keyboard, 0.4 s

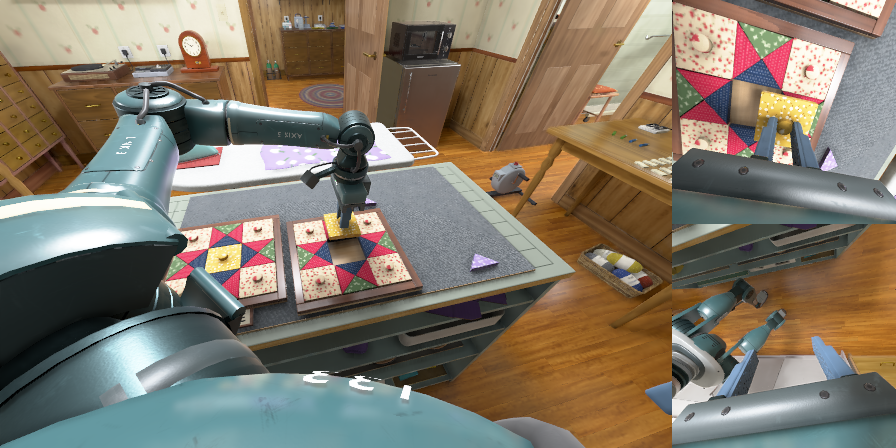R 358 293 73, -22 97 -6, 93 23 29, 75. L 16 387 434, -8 100 5, -22 -7 97, 20. Base. Head 38 43. Camera 469, 0 68 73, 100 0 0

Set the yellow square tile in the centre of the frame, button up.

L> d7 f3 s38 i1 j1 x3
